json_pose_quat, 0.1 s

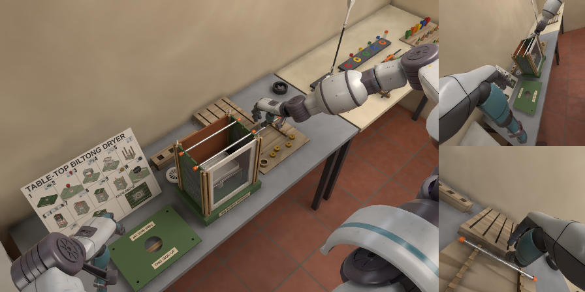R 789 -337 59, 27 -1 -96, 96 1 27, 16, tips 21 40 154, 30 76 154, 5 77 155. L 458 519 427, 0 0 -100, -71 71 0, 119, tips 22 14 152, 30 -130 154, 6 -130 154. Base. Camera 11 572 1241, 50 -43 -75, -65 -76 0
{"right": {"position": [0.789, -0.337, 0.059], "rotation": [0.100, 0.698, 0.702, 0.095], "gripper": 0.016, "thumb": [0.021, 0.040, 0.154], "index": [0.030, 0.076, 0.154], "middle": [0.005, 0.077, 0.155]}, "left": {"position": [0.458, 0.519, 0.427], "rotation": [0.001, 0.384, -0.923, 0.002], "gripper": 0.119, "thumb": [0.022, 0.014, 0.152], "index": [0.030, -0.130, 0.154], "middle": [0.006, -0.130, 0.154]}, "base": [0.000, 0.000, 0.000]}

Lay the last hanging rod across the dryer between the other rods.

{"right": {"position": [0.790, -0.336, 0.051], "middle": [0.005, 0.076, 0.154]}}
